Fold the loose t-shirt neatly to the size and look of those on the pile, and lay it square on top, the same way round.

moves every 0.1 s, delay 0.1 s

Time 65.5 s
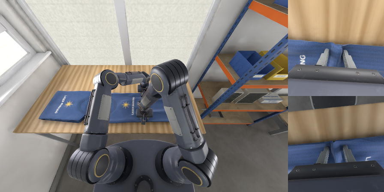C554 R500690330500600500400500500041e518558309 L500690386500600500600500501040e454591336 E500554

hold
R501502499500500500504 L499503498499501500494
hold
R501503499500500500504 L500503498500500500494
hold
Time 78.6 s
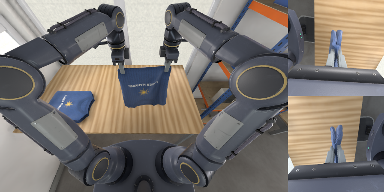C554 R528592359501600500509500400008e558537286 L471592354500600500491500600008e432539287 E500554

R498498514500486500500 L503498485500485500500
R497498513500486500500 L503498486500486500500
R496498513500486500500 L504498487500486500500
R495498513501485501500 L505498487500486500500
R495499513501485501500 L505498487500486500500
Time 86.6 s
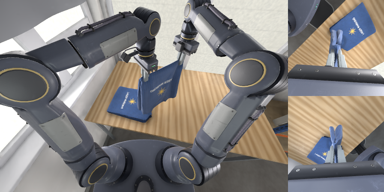C554 R549591370500600499553499415008e563542294 L501591340500600500446500584008e443537287 E500554

R520499490500504500500 L515499498501504500500 B500500523
R520499489500505499500 L516499498501505500500 B500500524
R521498489500505499500 L516499497500505500500 B500500524
R520499489500504500500 L515500497500504500500 B500500524
R521499488500505500500 L517499497500505500500 B500500525
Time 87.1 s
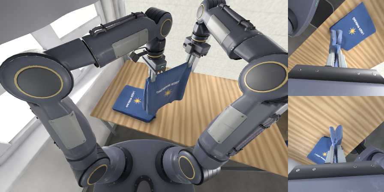C554 R560591366501600499546499411008e568540288 L509591339500600500454500589008e449538290 E500554

R521499487500505500500 L517499496500505500500 B500500525
R521499487500505500500 L516499496500505500500 B500500526
R521499486500505500500 L516499496500505500500 B500500526
R520499486500505500500 L516499496500505500500 B500500526
R520499486500505500500 L516500495500504500500 B500500525
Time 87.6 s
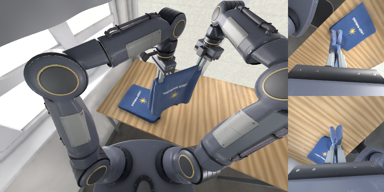C554 R572591359500600499537499407008e572538281 L519591338500600500462500593008e455540293 E500554

R519498485500505500500 L516500495500504499500 B500500525
R518498485500504500500 L515499495500505499500 B500500524
R519499485500504499500 L515499494500505500500 B500500525
R518499485500505499500 L515499493501505500500 B500500525
R518499484500505500500 L515499493501505500500 B500500525
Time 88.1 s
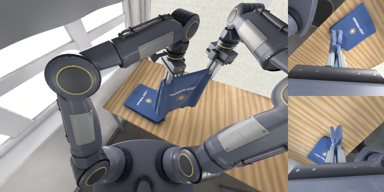C554 R582591352501600499529499404008e575537274 L528591336500600500471500596008e461542295 E500554

R517499484500505500500 L514499494500504500500 B500500524
R516499485500504500500 L514499494500504500500 B500500523
R515499485500504500500 L514499494500505499500 B500500523
R515499484500504500500 L514499493500505500500 B500500523
R514498484500504500500 L512499493500504500500 B500500522
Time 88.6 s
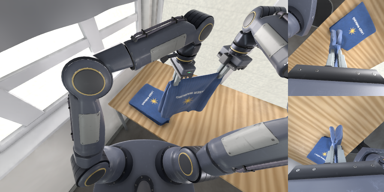C554 R592591344500600499520499402008e577537268 L536591333500600500480500598008e467543296 E500554

R514498484500504500500 L512500492500504500500 B500500521
R512499485500504500500 L511499493500503500500 B500500520
R512499486500504500500 L511499493500503500500 B500500520
R512499486500504500500 L510499493500504499500 B500500519
R510499486500503499500 L510499493500504499500 B500500518
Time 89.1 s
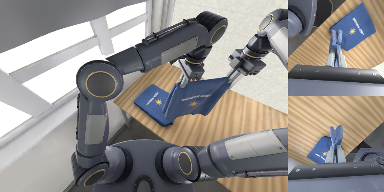C554 R600591337500600499512499401008e578536262 L543591330500600500487500599008e473545296 E500554

R509498486500503499500 L509499493500503500500 B500500517
R510498487500503500500 L509500494500503500500 B500500517
R509499488500503500500 L508500494500503500500 B500500515
R508499488500503500500 L507499494500503500500 B500500514
R506499489500503500500 L506499494501502500500 B500500513
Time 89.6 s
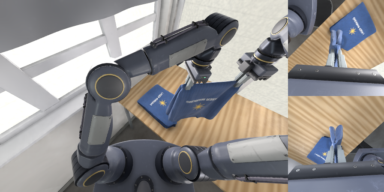C554 R605591331500600499506499400008e578536257 L548591327500600500494500600008e478547296 E500554

R506499490500502500500 L506499494501502500500 B500500513
R505499491500502500500 L505499495500502500500 B500500511
R505499491500502500500 L504499496 B500500510
R504499492 L504499496500501500500 B500500509
R503498493500501500500 L503499496500502500500 B500500508
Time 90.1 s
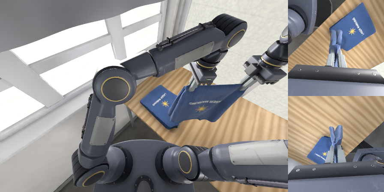C554 R609591326500600499502499400008e578536254 L552591325500600500497500600008e481548295 E500554

R503498494 L502499496 B500500506
R502499495500501500500 L501499497 B500500505
R501499495 L501499497 B500500504
L500499498500501500500 B500500503
R500499497 L500499498
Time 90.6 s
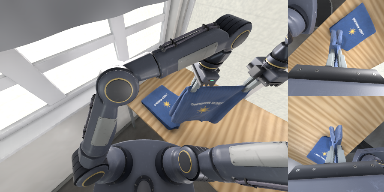C554 R610591324500600499500499400008e578536253 L553591324500600500499500600008e482549295 E500554

hold
hold
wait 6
R499499500501499500500 L499499497500499500500
R499499501501497500500 L499499496500497499500
R498499503501495499500 L499500494501495499500
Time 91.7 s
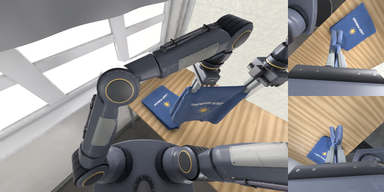C554 R611591324499600500501500400008e578536253 L554591323500600500499500600008e483549295 E500554

R498499505501494499500 L498500492501493500500
R498499507500492500500 L499499490500492500500
R498499508500490500500 L500500489500491500500
R497500510500489500500 L500501488500489500500
R496501510500487500500 L500501486500487500500
